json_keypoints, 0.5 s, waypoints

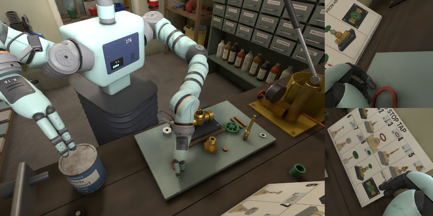R 393 -407 295, 0 0 -100, 100 0 0, 81, tips 13 -10 103, 18 89 104, 3 90 105. L 520 -180 21, 0 0 -100, -59 81 0, 32, tips 13 -9 92, 13 -70 92, 5 -36 62. Base. Camera 679 -439 533, -49 58 -66, 77 63 -2
{"right": {"points": [392.9, -406.9, 414.5, 342.4, -406.7, 294.6, 443.0, -406.7, 294.5], "thumb": [12.6, -10.3, 103.3], "index": [17.8, 89.0, 104.3], "middle": [3.4, 89.6, 105.3]}, "left": {"points": [520.2, -180.0, 141.3, 504.8, -159.2, 21.3, 535.5, -200.9, 21.3], "thumb": [13.2, -8.6, 91.6], "index": [12.9, -69.7, 91.7], "middle": [5.4, -36.3, 62.0]}, "base": [0.0, 0.0, 0.000]}

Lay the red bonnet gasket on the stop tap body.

{"right": {"points": [392.4, -407.6, 414.9, 341.9, -407.4, 295.0, 442.5, -407.4, 294.8]}, "left": {"points": [520.6, -179.9, 137.3, 506.6, -161.6, 17.3, 533.7, -198.5, 17.2], "thumb": [13.5, -13.8, 90.3], "index": [13.8, -64.9, 91.6], "middle": [5.4, -36.5, 62.0]}, "base": [-0.3, -0.7, 0.000]}
